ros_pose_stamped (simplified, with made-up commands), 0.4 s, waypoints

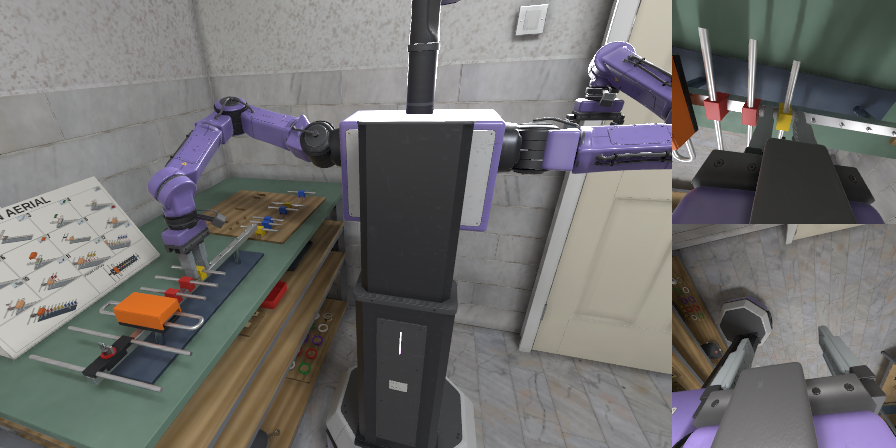R 322 -442 1067, 0 0 -100, 0 -100 0, 94. L -211 494 879, 0 0 -100, 100 2 0, 30. Base. Camera -732 -41 1315, 85 28 -45, 28 -96 -5
right_pose: {position: {x: 0.3218, y: -0.4421, z: 1.0665}, orientation: {x: 1.000, y: 0.001, z: 0.001, w: 0.000}}
right_gripper: {position: 0.0940}
left_pose: {position: {x: -0.2109, y: 0.4944, z: 0.8793}, orientation: {x: 0.699, y: 0.715, z: 0.000, w: 0.002}}
left_gripper: {position: 0.0300}
base: {forward: 0.0000, left: 0.0000, turn_left: 0.000}

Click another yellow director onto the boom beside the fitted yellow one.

right_pose: {position: {x: 0.3219, y: -0.4420, z: 1.0665}, orientation: {x: 1.000, y: 0.001, z: 0.001, w: 0.000}}
left_pose: {position: {x: -0.2086, y: 0.4950, z: 0.8988}, orientation: {x: 0.699, y: 0.715, z: 0.001, w: 0.003}}
base: {forward: 0.0001, left: 0.0000, turn_left: 0.000}
